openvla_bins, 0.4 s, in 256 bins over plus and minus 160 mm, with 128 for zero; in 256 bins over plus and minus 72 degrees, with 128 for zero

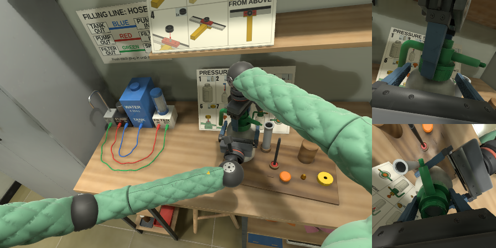R 208 -11 812, 18 65 74, -63 65 -42, 72. L 213 9 829, 32 -74 59, 93 12 -36, 110. Base. Camera 842, -19 -65 -73

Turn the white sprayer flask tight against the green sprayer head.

128 128 128 116 89 84 143 129 130 131 128 128 128 255 128 128 128
